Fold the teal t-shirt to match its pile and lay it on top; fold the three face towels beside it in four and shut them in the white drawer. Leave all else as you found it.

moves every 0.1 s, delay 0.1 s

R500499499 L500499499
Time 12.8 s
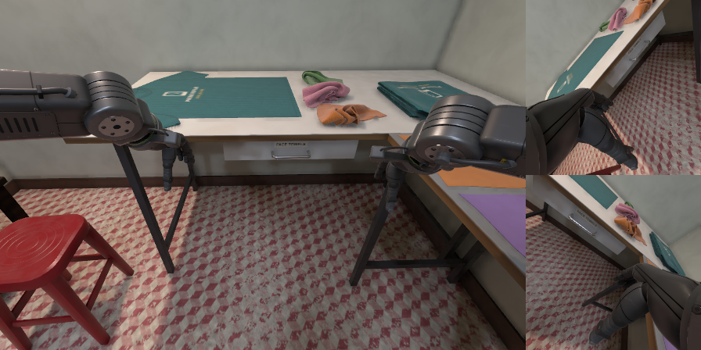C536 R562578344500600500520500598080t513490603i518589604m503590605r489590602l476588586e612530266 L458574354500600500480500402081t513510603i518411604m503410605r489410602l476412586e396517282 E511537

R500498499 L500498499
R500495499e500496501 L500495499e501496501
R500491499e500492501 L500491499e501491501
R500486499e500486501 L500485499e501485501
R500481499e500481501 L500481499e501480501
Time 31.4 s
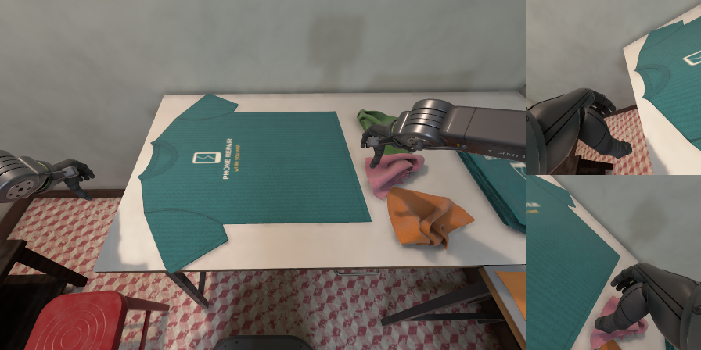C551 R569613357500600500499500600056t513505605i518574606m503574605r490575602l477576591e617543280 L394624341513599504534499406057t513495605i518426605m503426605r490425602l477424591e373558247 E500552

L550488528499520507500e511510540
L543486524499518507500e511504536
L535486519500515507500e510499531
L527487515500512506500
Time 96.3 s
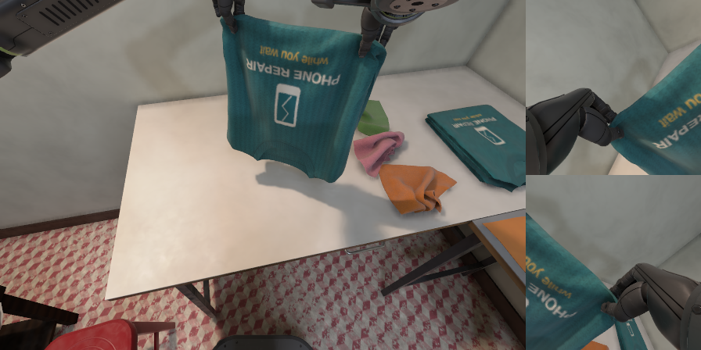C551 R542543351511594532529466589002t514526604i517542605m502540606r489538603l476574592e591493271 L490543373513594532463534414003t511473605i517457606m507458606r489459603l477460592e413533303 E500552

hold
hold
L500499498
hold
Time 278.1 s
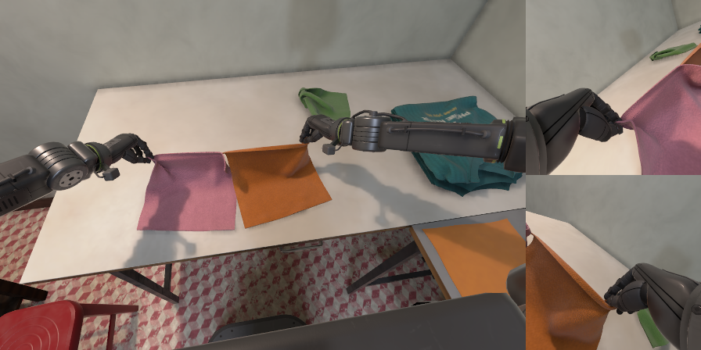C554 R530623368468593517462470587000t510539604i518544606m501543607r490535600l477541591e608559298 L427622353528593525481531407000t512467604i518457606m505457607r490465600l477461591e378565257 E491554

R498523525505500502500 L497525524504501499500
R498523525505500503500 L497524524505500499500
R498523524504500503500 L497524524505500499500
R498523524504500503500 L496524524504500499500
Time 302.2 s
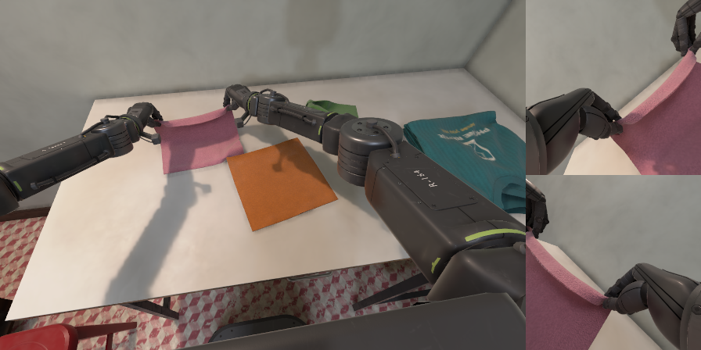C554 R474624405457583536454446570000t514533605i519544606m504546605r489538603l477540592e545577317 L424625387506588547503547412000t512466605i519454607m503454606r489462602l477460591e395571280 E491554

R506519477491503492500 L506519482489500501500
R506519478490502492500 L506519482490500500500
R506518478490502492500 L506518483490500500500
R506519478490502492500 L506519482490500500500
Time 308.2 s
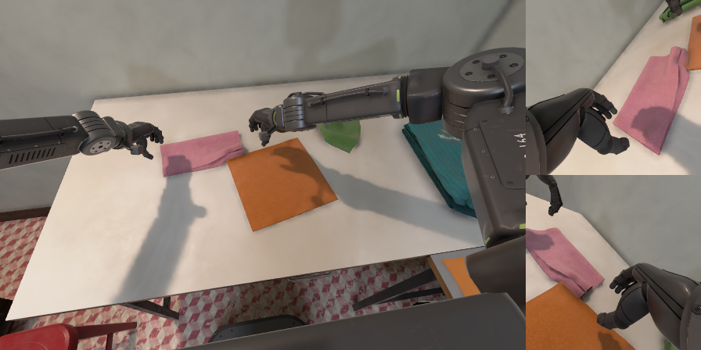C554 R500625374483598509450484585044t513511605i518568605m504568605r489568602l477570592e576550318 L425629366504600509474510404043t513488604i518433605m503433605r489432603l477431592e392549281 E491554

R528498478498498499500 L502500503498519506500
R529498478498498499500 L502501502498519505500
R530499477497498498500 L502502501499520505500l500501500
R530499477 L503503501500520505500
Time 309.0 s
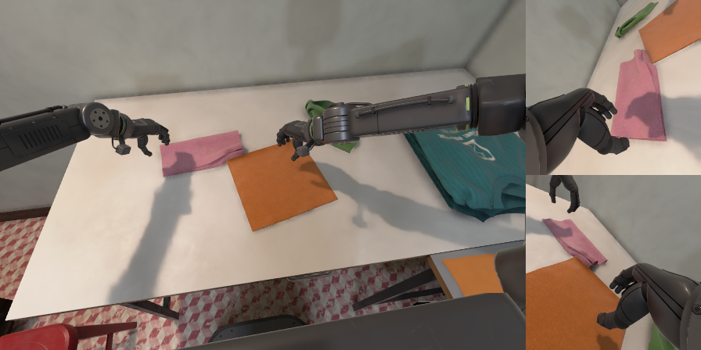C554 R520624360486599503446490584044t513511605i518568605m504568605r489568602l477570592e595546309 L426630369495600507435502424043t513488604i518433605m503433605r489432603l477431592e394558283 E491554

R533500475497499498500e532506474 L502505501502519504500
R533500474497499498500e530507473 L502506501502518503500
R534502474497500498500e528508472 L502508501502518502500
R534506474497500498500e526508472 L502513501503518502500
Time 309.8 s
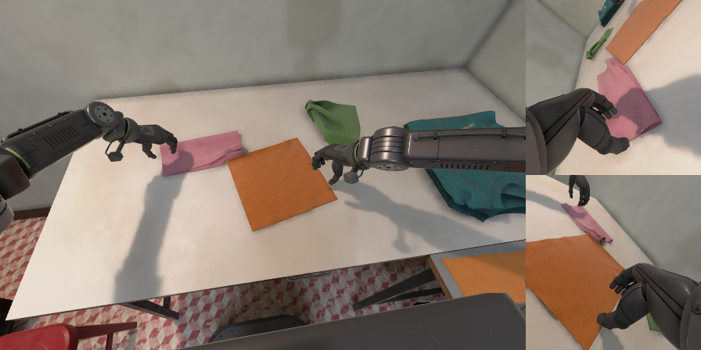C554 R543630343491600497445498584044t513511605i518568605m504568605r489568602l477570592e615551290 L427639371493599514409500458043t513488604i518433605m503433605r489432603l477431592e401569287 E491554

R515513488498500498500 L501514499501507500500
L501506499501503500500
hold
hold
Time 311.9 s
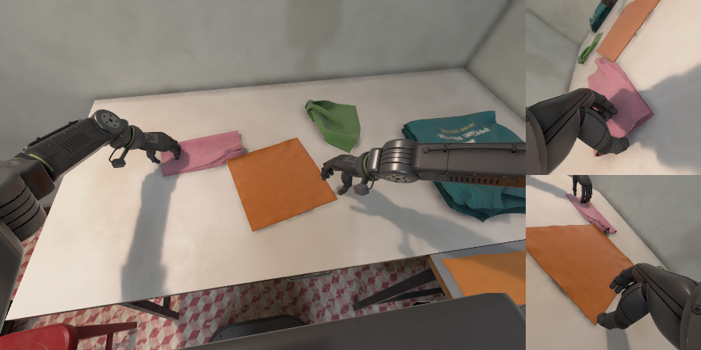C554 R548634339493600495445501584044t513511605i518568605m504568605r489568602l477570592e618554285 L427646371494599516406500466042t513488604i518433605m503433605r489432603l477431592e407575290 E491554

R499500499 L499502499
hold
hold
hold
Lt500495500i500505500m500505500r500505500l500505500
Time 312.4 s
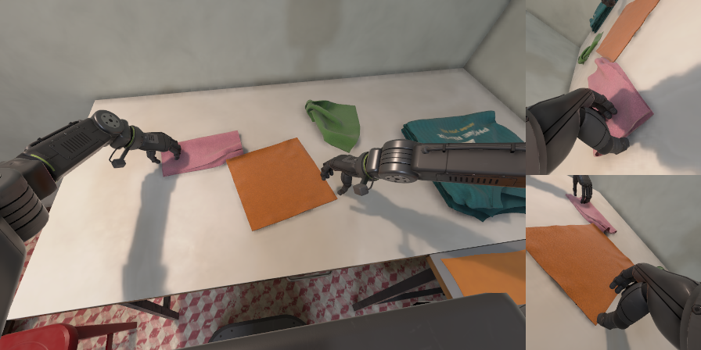C554 R548634340493600495445501584044t513511605i518568605m504568605r489568602l477570592e618554286 L427646371495599516406501466042t513488604i518433605m503433605r489432603l477431592e407576290 E491554

hold
Lm500505500r500506500l500505500
Lt500496500i500505500m500505500r500506499l500505500
L499502499m500505500r500506499l500505500
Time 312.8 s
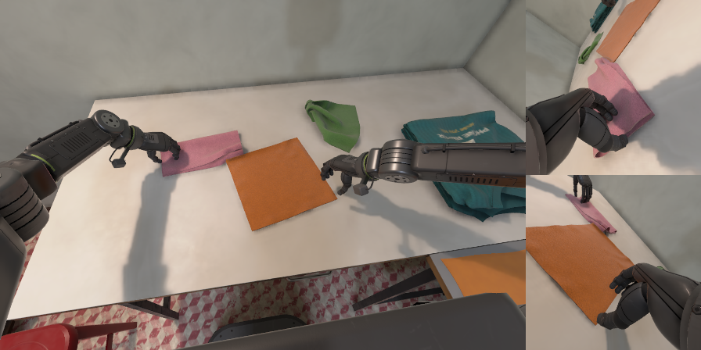C554 R548634340493600495445501584044t513511605i518568605m504568605r489568602l477570592e618554285 L427646372495599516406501466034t513483604i518436605m503438605r489438603l477437592e407576290 E491554

Lt500497500i500505500m500505500r500506500l500505500
Lt500496500m500505500l500505500
L499503498i500505500m500505500r500505500l500505500
Lt500496500m500505500r500505500l500505500
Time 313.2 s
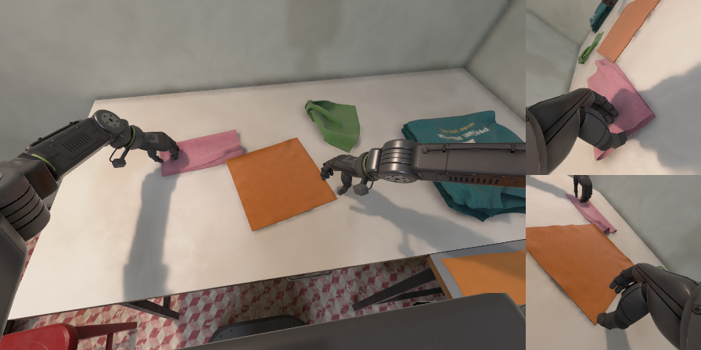C554 R548634340493600495445501584044t513511605i518568605m504568605r489568602l477570592e618554285 L427646372495598516406501466025t513480604i517439605m503445605r489445602l477443592e408576290 E491554

Lt500496500i500505500m500505500r500505500l500505500
Lt500496500i500505500m500505500r500505500l500505500
Lt500496500i500505500m500505500r500505500l500505500
Lt500495500i501505500m500505500r500505500l500505500
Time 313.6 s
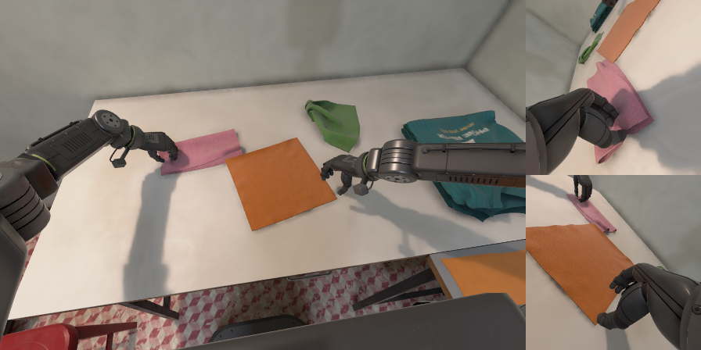C554 R548634340493600495445501584044t513511605i518568605m504568605r489568602l477570592e618554286 L427646372495598517406501466017t513476605i517442605m503450605r489451602l477450592e408576290 E491554

L498502498t500495500i501506500m500506500r500506500l500505500
Lt499495500i500506500m500506500r500506500l500505500
L499503498t499494500i500506500m500506500r500506500l500505500
Lt500494500i500507500m500507499l500505500
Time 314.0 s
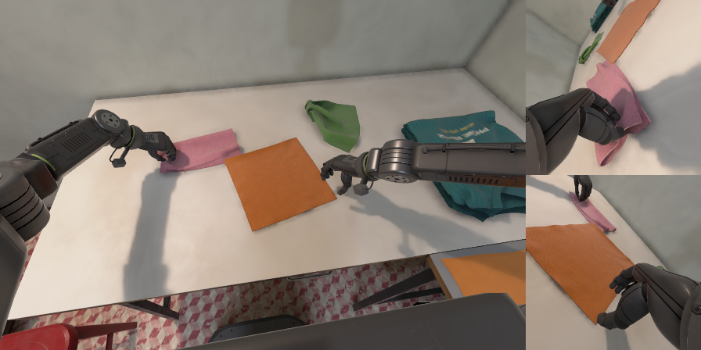C554 R548634340493600495445501584044t513511605i518568605m504568605r489568602l477570592e618554286 L427646372495598517406501466008t513472605i517447606m503456606r489458603l477456592e408576290 E491554

Lt500493499i500507499
Lt500491499i500508499
L498503498t501489497i500506498m501505497
Lt502477491i499512495m501509495
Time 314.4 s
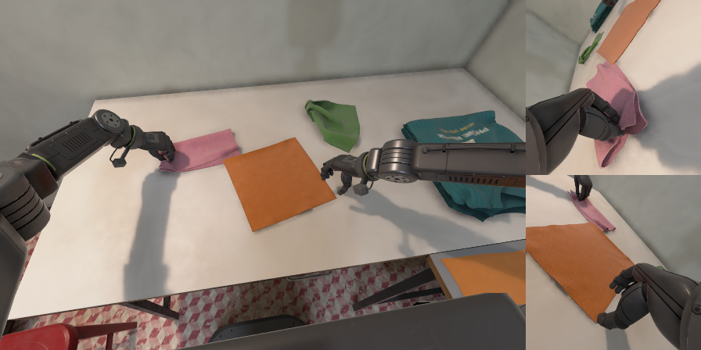C554 R548634340493600495445501584044t513511605i518568605m504568605r489568602l477570592e618554286 L427646372495598517406501466003t513470606i518452606m503458607r489461602l477460592e408576291 E491554

Lt504467483i499518492m502512493
Lt505464481i499519491m502513493
hold
hold
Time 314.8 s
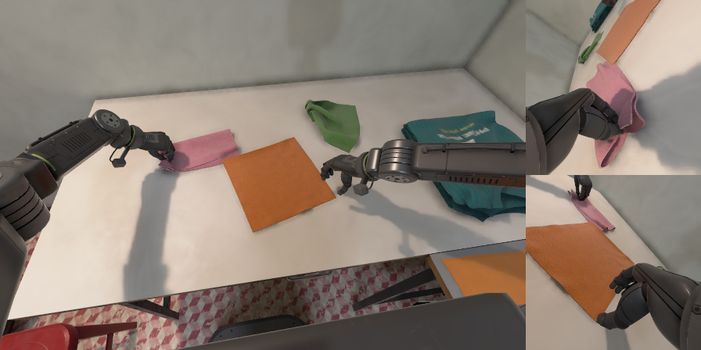C554 R548634340493600495445501584044t513511605i518568605m504568605r489568602l477570592e618554286 L427646372494598516406500466000t512468605i517454605m503457607r489461602l477460592e408576290 E491554

Li499518492
L500502497
hold
hold
hold
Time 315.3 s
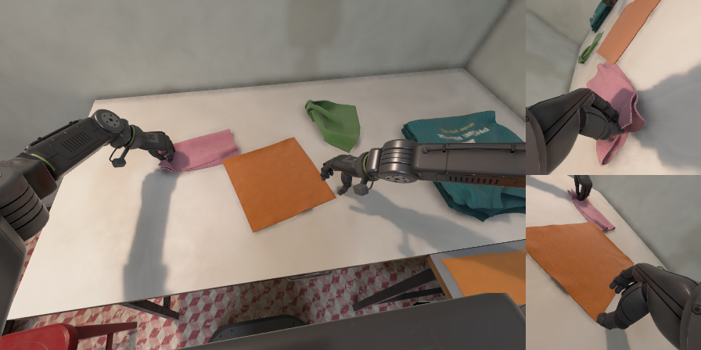C554 R548634340493600495445501584044t513511605i518568605m504568605r489568602l477570592e618554285 L427646372494598517406500466000t513468606i518454606m504457607r489461602l477460592e408576290 E491554

L501497498500500501500
L504490498
L508481500501500502500
L512473501501500503500
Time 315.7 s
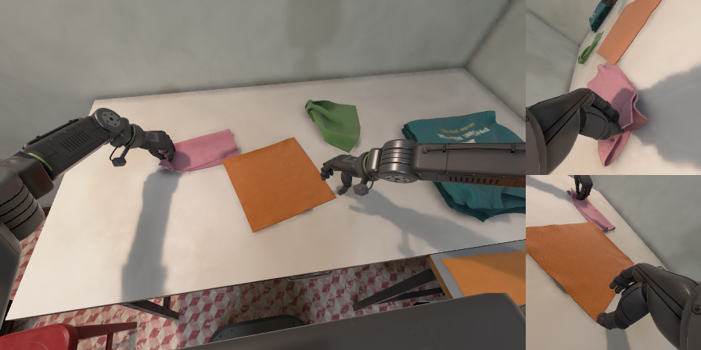C554 R548634339493600495445501584044t513511605i518568605m504568605r489568602l477570592e618554285 L427644371493598516406499466000t513468606i519454606m504457608r489461602l477460592e407575290 E491554

L516471501501501504500
L519473502502500504500
L523476503502500504500
L525479504502500504500
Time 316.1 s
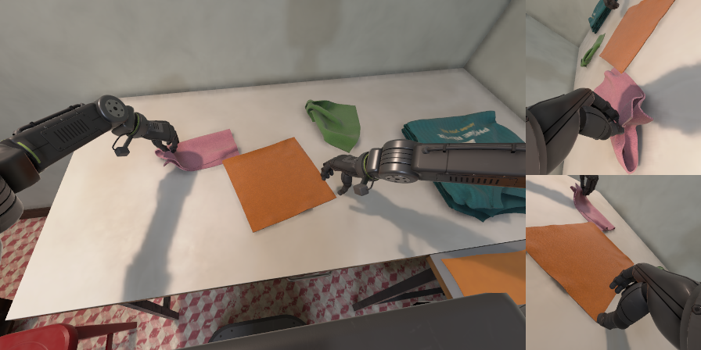C554 R548634339493600495445501584044t513511605i518568605m504568605r489568602l477570592e618554285 L433635373489598518406496466000t514468606i519454606m504457608r489461602l477460592e403569289 E491554

L528481506502501505500e510482511
L531482507502501506500
L533485508502501506500
L533488508502500506500
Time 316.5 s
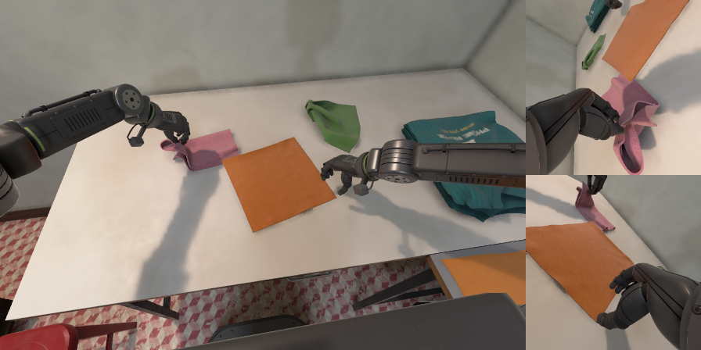C554 R548634339493600495445501584044t513511605i518568605m504568605r489568602l477570592e618554285 L442629375483596521406491466000t514468606i519455606m504457608r489461602l477460592e405563292 E491554

L532493508503500506500
L532497508503500506500
L531502508502501507500
L531506508502501507500
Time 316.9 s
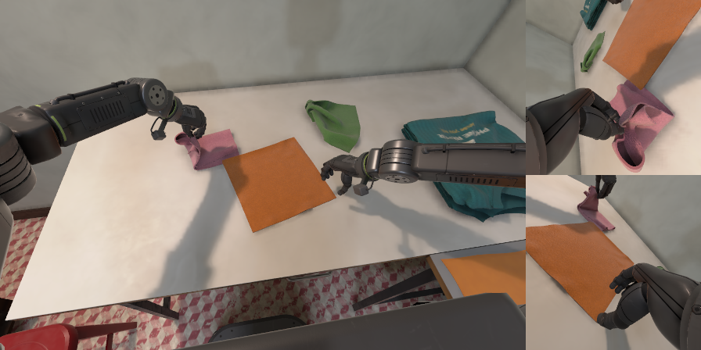C554 R548634339493600495445501584044t513511605i518568605m504568605r489568602l477570592e618554285 L453627378476594523407485466000t514468606i519455606m504457608r489461602l477460592e412559297 E491554

L530512508502501507500
L530515507502501506500e535505512
L525516506502501505500
L519513504501500504500
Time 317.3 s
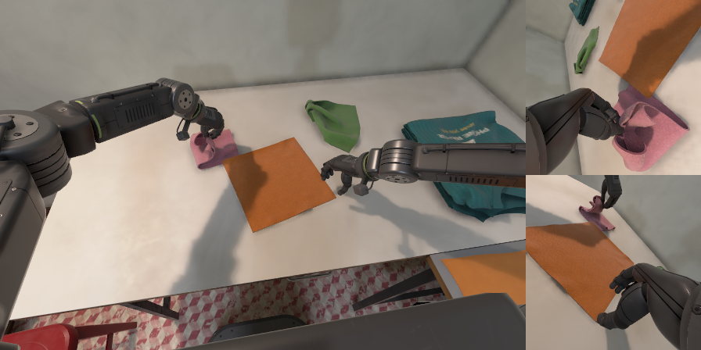C554 R548634339493600495445501584044t513511605i518568605m504568605r489568602l477570592e618554285 L463631381469592525408478467000t514468606i519455606m504457608r489461602l477460592e422560301 E491554

L511508502501500503500
hold
hold
hold
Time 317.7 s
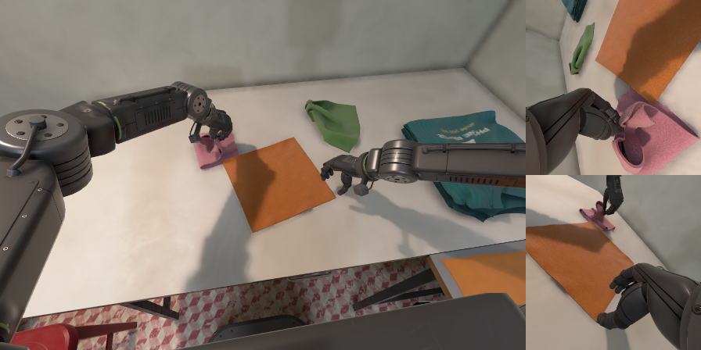C554 R548634339493600495445501584044t513511605i518568605m504568605r489568602l477570592e618554285 L467634383466590526409475467000t514468606i519455606m504457608r489461602l477460592e429562303 E491554

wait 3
L502501499500500503500
L504503499500500507500
L506505500500501513500
L508506501501501517500
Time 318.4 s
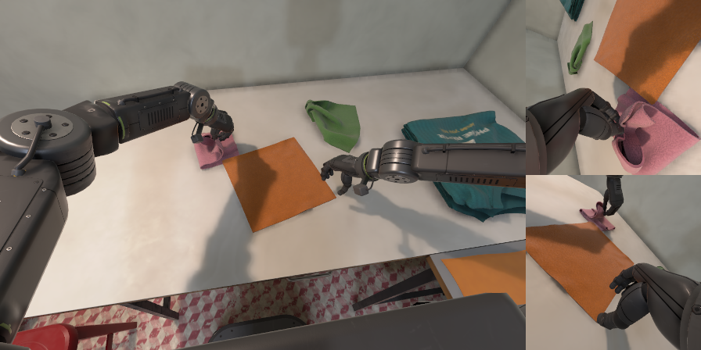C554 R548634339493600495445501584044t513511605i518568605m504568605r489568602l477570592e618554285 L468635383463589526410473467000t514468606i519455605m504457608r489461602l477460592e431562304 E491554

L509507502501502519500
L510507502501502520500
L510508502500502521500
L510507501500502520500m500514492
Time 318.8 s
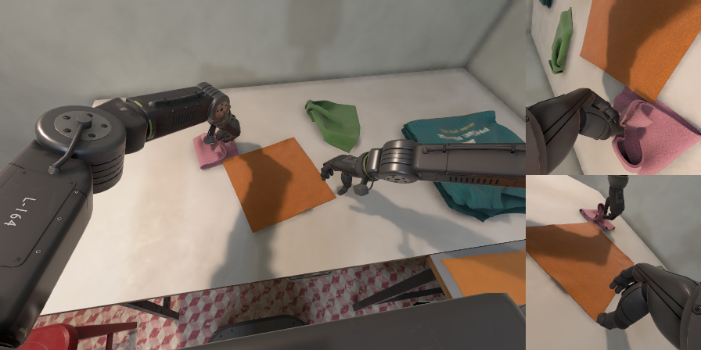C554 R548634339493600495445501584044t513511605i518568605m504568605r489568602l477570592e618554285 L470637384446580527417455468000t514468606i519455605m504457608r489461602l477460592e442563305 E491554

L509506501500502517500
L506504499500502513500
L503502498500502508500
L501501497500501504500
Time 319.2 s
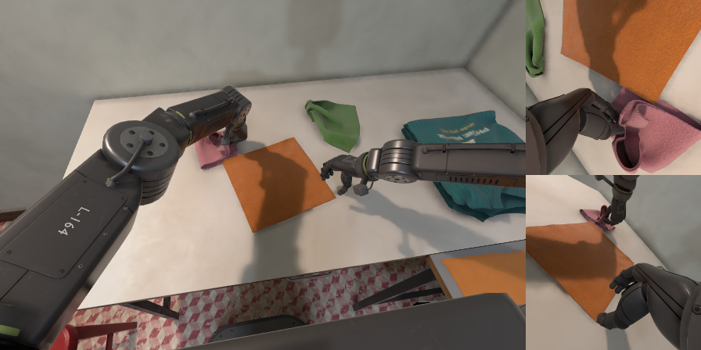C554 R548634339493600495445501584044t513511605i518568605m504568605r489568602l477570592e617554285 L472639385432568528427439470000t514468605i519455605m504457607r489461602l477460592e459568304 E491554

L499500497
hold
hold
hold
hold
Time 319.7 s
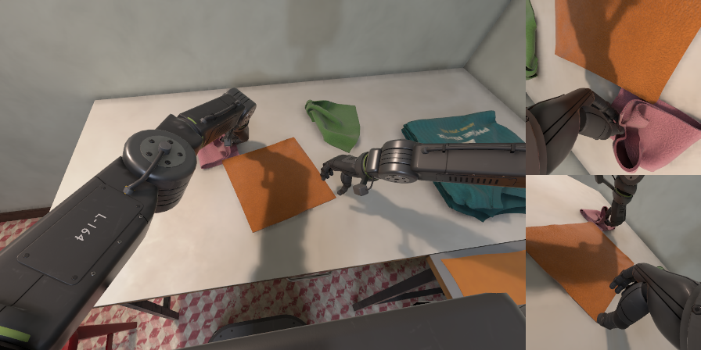C554 R548634339493600495445501584044t513511605i518568605m504568605r489568602l477570592e618554285 L473640385430565529429436471000t514468605i519455605m504457607r489461602l477460592e463570302 E491554

L500499497501500498500t503470485i498514494m501511494r500498500l499498500
L501499497502500496500t500487494i499501498m500499497r499491501l497490501e484499504
L503499498503500493500t498509499i499488500m498487499r499478502l498481501
L504499499504499491500t497518500i499485500m498484499r500481500l501478500
L506499500504498489500t498520500i499483500m498486499e482504501
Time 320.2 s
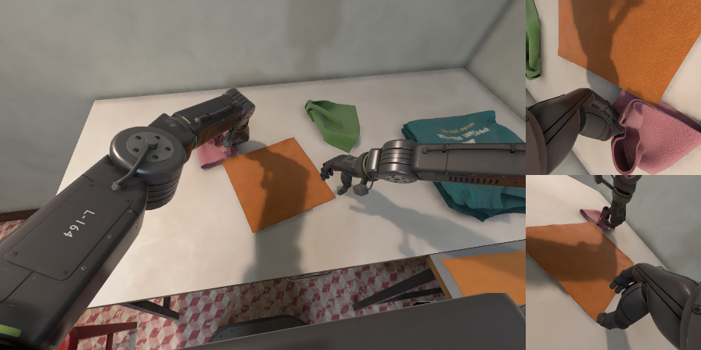C554 R548634339493600495445501584044t513511605i518568605m504568605r489568602l477570592e617554285 L474640385432567530427439470003t514467604i518451605m505452606r488452604l475450593e458570303 E491554

L508499500504498489500t500511500i500491500m499490499r501494498e485507500
L509499501504497488500m499495499r501495499e488509498
L509498502504497488500i500501500m500498500l500499499e491509498
L510498501504497488500i500501500e491509498
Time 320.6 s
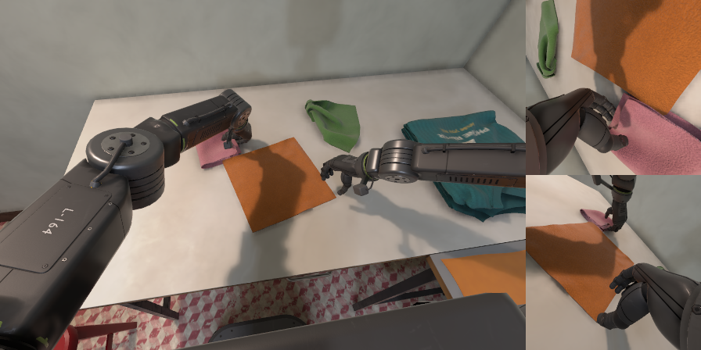C554 R548634339493600495445501584044t513511605i518568605m504568605r489568602l477570592e618554285 L477640386440574531420450466036t513485605i518436605m503437605r489438602l477435592e452571304 E491554

L512498501505498488500
L513497501505498488500
L515496501505498488500
L514494500504497489500
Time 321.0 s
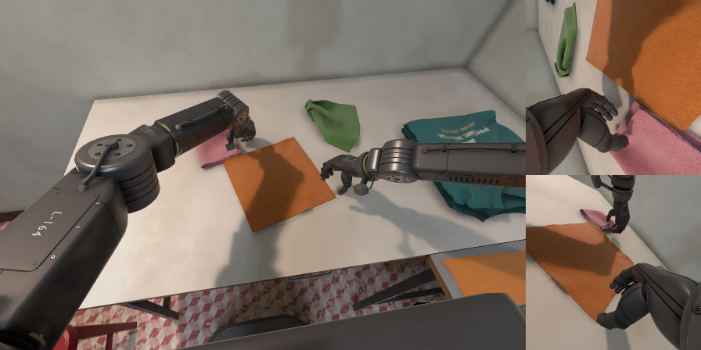C554 R548634339493600495445501584044t513511605i518568605m504568605r489568602l477570592e618554285 L481640387450580534415463461036t513485605i518437605m503437605r490436602l477435591e448573303 E491554

L513493500504497490500
L511490498503496490500
L511486495501495490500
L510479491500493491500
